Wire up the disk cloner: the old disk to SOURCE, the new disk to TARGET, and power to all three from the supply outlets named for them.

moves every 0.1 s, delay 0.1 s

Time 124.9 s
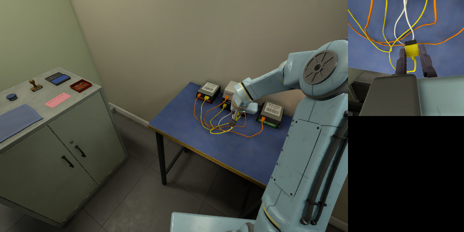C546 R577639389510592538597500475024e576539308

R552506496500510500500
R550510496500510500500
R549516496500510499500
R548520496500510499500
R545523497500509500500e523518508
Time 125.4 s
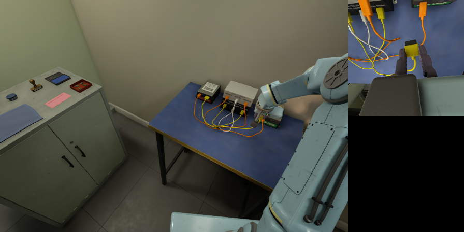C546 R605644387517592535590500457024e587544310

R543524498500509500500e524520509
R532526502500506500500
R518526507
R510519509500501499500
R505509508
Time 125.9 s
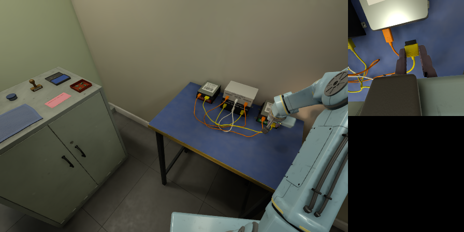C546 R623658389520592533585500447024e596555316

R502503505
hold
R500499500
hold
hold
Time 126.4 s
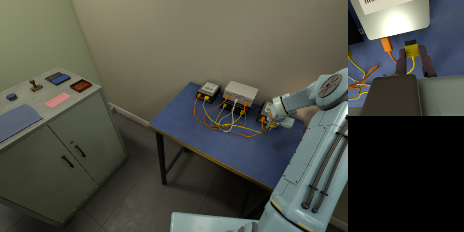C546 R624659391521592533585499447024e596556318

hold
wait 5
R503500502
R506501504
R506501505500501500500
R505500505
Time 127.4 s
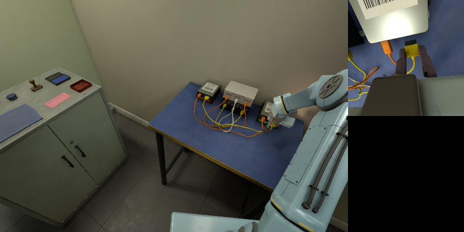C546 R625659392521592533585500447024e597557318

R504500505
R504501504
R504500502501500499500
R504500501
R501500503501500499500
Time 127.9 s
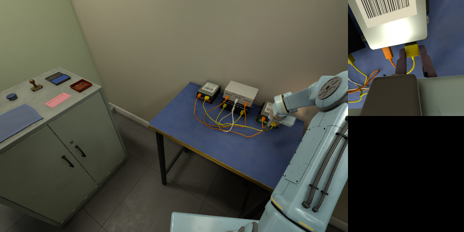C546 R627660394522592533584499446024e598558319

R499500506501500499500
R502500506
R504500505
R505500505502499499500
hold
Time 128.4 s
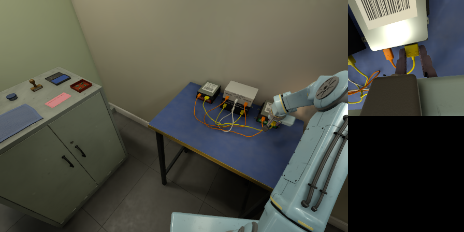C546 R627660395522592533584499446024e598559320

hold
R504500505
R505500507
R506500509502499498500
R507500509503499498500
R506500509
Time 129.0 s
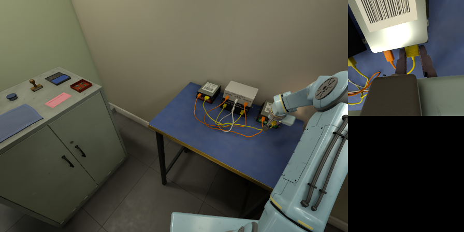C546 R628660395523591534584499446024e598559320

hold
hold
R504500505501499500500
R501499502500499501500
R500499500500499500500
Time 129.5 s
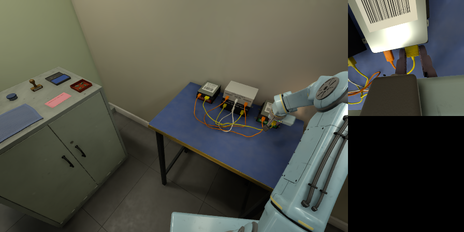C546 R627660395522592533584500446024e599559319

R499500499499500500500
hold
hold
hold
R499500499500500500510
R499500499500500500507
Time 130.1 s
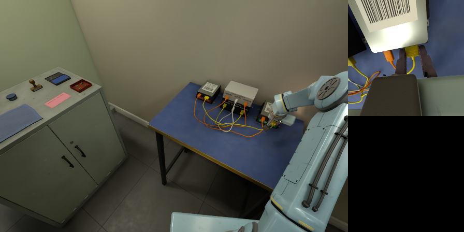C546 R627660395522592533584499446025e598559319

hold
hold
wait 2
R499496498
R496492495
R490485492500499500500
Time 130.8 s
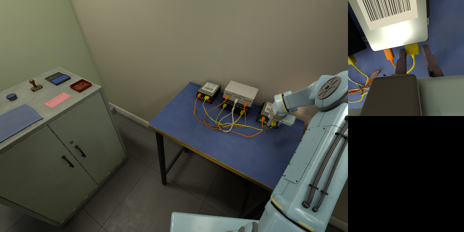C546 R627658394522592533584499446031e598558319

R484481490499497501504
R475476489498495502500
R468473489497492502506
R464472489496491502500
R463472488495491502503
